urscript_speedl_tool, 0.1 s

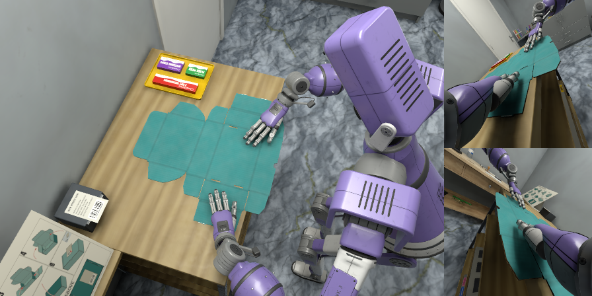R 153 1168 681, -17 97 -16, -70 -24 -67, 30, tips 55 104 75, 26 143 97, 4 155 100, -18 145 97. L -9 1169 339, -4 97 23, 18 23 -96, 31, tips 55 -104 74, 27 -144 96, 4 -155 100, -18 -145 97. Base. Camera 1994, -1 88 47, 100 2 0

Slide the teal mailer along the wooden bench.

speedl(in_tool([0.099, -0.052, -0.012, 0.00, 0.00, 0.00]), a=5) # right
rq_move(177) # right
set_thumb([0.000, 0.000, 0.000]) # right
set_index([0.006, 0.000, -0.015]) # right
set_middle([0.000, 0.000, 0.000]) # right
set_ring([0.000, 0.000, 0.000]) # right
speedl(in_tool([0.096, 0.050, -0.013, 0.00, 0.00, 0.00]), a=5) # left
rq_move(174) # left
set_thumb([0.000, 0.000, 0.000]) # left
set_index([0.000, 0.000, 0.000]) # left
set_middle([0.001, 0.012, 0.013]) # left
set_ring([0.000, 0.000, 0.000]) # left
set_base([0.000, 0.000, 0.00])
